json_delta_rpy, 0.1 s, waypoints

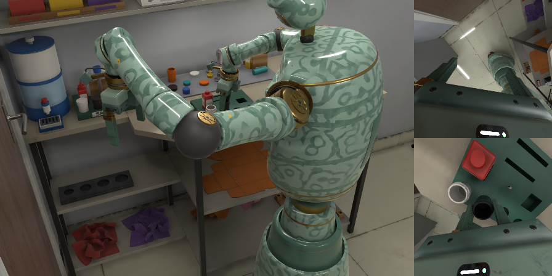R 399 -208 67, 15 -1 -99, 0 -100 1, 42. L 413 410 324, 0 0 -100, 0 -100 0, 110. Base. Camera -135 1150 889, 34 -76 -56, -92 -39 -3

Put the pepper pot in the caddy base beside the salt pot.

{"right": {"position": {"x": 0.0, "y": 0.0, "z": -4.0}, "rotation": {"roll": 0.0, "pitch": 0.1, "yaw": 0.0}, "grip": 0.36}, "left": {"position": {"x": -0.4, "y": -0.3, "z": 0.3}}, "base": {"forward": 0.1, "left": -0.1, "turn_left": 0.1}}
